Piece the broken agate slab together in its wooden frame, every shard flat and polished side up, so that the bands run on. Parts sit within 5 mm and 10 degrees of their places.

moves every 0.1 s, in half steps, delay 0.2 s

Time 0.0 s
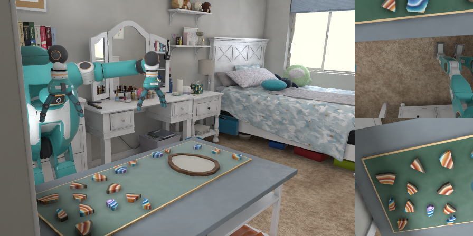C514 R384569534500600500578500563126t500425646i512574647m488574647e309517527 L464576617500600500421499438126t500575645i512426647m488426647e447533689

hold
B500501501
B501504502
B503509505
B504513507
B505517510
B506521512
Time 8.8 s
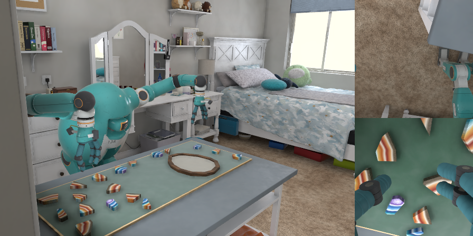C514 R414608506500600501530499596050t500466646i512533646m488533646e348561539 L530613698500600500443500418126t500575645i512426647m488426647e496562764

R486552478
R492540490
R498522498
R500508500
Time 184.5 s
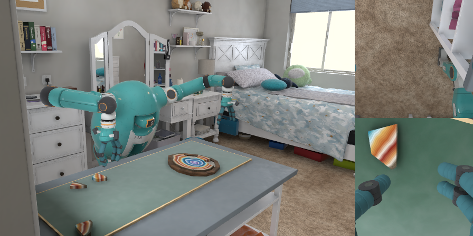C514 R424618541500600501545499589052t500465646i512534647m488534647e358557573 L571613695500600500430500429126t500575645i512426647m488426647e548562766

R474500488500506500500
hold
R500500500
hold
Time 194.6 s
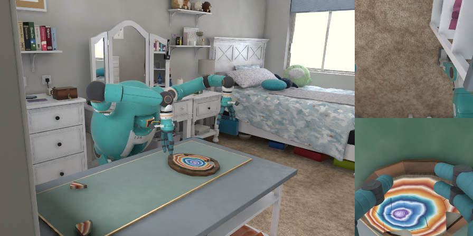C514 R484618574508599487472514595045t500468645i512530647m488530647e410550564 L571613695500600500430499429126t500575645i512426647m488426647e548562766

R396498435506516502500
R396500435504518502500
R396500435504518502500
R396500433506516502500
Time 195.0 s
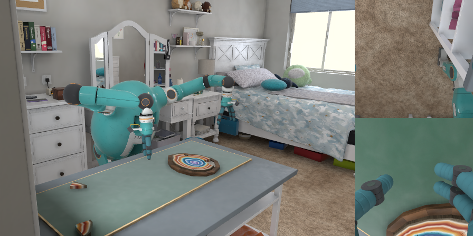C514 R462618560506599491483510598045t500468645i512530647m488530647e387553564 L571613695500600500430499429126t500575645i512426647m488426647e548562766

R396500433506516502500
R396500433504518502500
R396500433504518502500
R396500435504518504500
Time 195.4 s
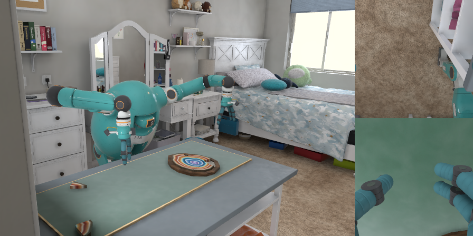C514 R440618545504600494496506600045t500468645i512530647m488530647e367556569 L571613695500600500430500429126t500575645i512426647m488426647e548562766

R396500435504516504500
R396500433504516502500
R400500435504516502500
R406500441504516504500
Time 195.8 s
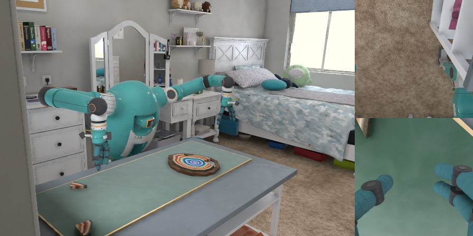C514 R417618531502600497508502600045t500468645i512530647m488530647e355558575 L571613695500600500430500429126t500575645i512426647m488426647e548562766

R428500455502512504500e488508506
R450500470500508502500
R476500484
R490502494500502502500
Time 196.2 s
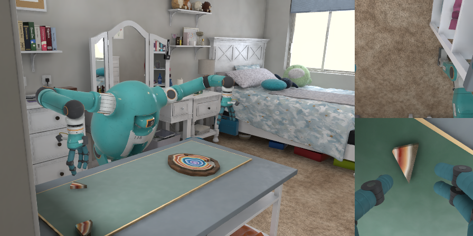C514 R400618520500600500518500598045t500468645i512530647m488530647e351559578 L571613695500600500430500429126t500575645i512426647m488426647e548562766

hold
R502500500
hold
hold
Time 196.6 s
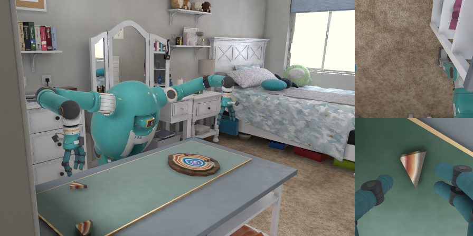C514 R397618519500600500520500598045t500468645i512530647m488530647e351559578 L571613695500600500430500429126t500575645i512426647m488426647e548562766

R502500500
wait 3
R500516500500518500500t500498500i500502500m500502500
R498532498500536500500
R496546498500548500500
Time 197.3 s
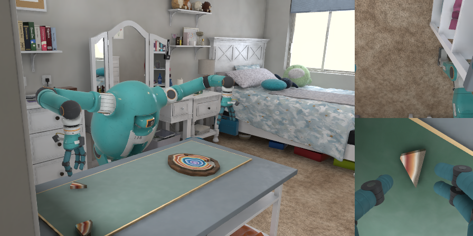C514 R398618519500600500521500598045t500468645i512530647m488530647e351559578 L571613695500600500430500429126t500575645i512426647m488426647e548562766

R496554498500552498500
R496552498500536500500
R498540500
R500522500
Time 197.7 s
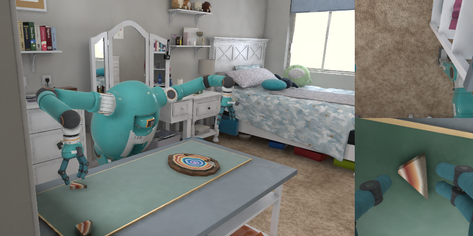C514 R397629519500600500553500585048t500466645i512532647m488532647e351560577 L571613695500600500430500429126t500575645i512426647m488426647e548562766

hold
hold
hold
hold
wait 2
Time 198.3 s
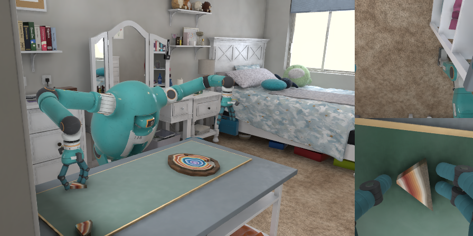C514 R397633519500600500555500584048t500466645i512532647m488532647e352560577 L571613695500600500430500429126t500575645i512426647m488426647e548562766

hold
Rt500505500i500495500m500494500
hold
Rt500505500i500495500m500494500
Rt500505500i500495500m500494500
Rt500505500i500495500m500494500
Rt500505500i500495500m500494500
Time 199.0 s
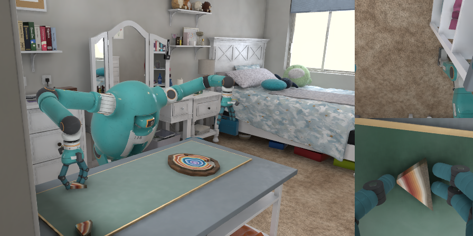C514 R397633519500600500555500584039t500471646i512528647m488527647e352560577 L571613695500600500430500429126t500575645i512426647m488426647e548562766

Rt500499500i500495500m500499499
Ri500495500
Rt500504499i500498500m500495499
Rt500510498i500497499m500493499
